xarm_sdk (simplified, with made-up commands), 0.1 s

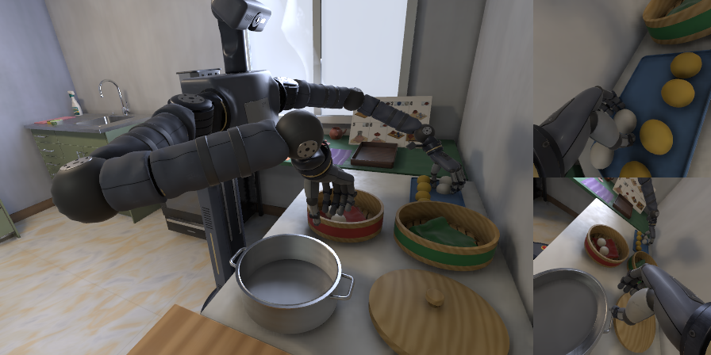R 416 -220 221, 0 0 -100, 8 100 0, 35, tips 15 22 124, 21 72 125, 4 72 125, -12 73 122, -28 74 109. L 624 449 24, 6 -4 -100, -87 48 -7, 54, tips 15 -12 125, 21 -81 126, 4 -80 125, -12 -80 122, -27 -81 109. Base. Camera 609 -677 521, -54 75 -39, 83 55 -8
right.set_servo_cartesian([415.8, -219.9, 221.5, -180.0, 0.0, 175.4])
right.set_gripper_position(308)
right.move_thumb(14.7, 22.0, 124.2)
right.move_index(21.2, 71.7, 125.0)
right.move_middle(4.1, 71.9, 125.0)
right.move_ring(-12.5, 72.5, 121.7)
right.move_little(-28.0, 74.2, 109.3)
left.set_servo_cartesian([623.9, 449.1, 24.0, -175.7, -0.1, -119.0])
left.set_gripper_position(474)
left.move_thumb(15.1, -12.0, 124.7)
left.move_index(20.8, -81.2, 125.7)
left.move_middle(4.0, -79.9, 125.3)
left.move_ring(-12.5, -80.2, 121.9)
left.move_little(-27.1, -80.7, 109.2)
base.move(0.0, 0.0, 0.0)

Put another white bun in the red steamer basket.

right.set_servo_cartesian([415.9, -220.0, 221.4, -180.0, 0.0, 175.4])
right.set_gripper_position(309)
right.move_thumb(14.8, 21.8, 124.3)
right.move_index(21.2, 71.6, 125.0)
right.move_middle(4.1, 71.7, 124.9)
right.move_ring(-12.4, 71.9, 121.6)
right.move_little(-28.0, 73.7, 109.3)
left.set_gripper_position(409)
left.move_thumb(15.0, -15.9, 124.7)
left.move_index(20.8, -76.7, 125.7)
left.move_middle(4.0, -75.0, 125.3)
left.move_ring(-12.5, -75.2, 121.9)
left.move_little(-27.1, -75.8, 109.2)
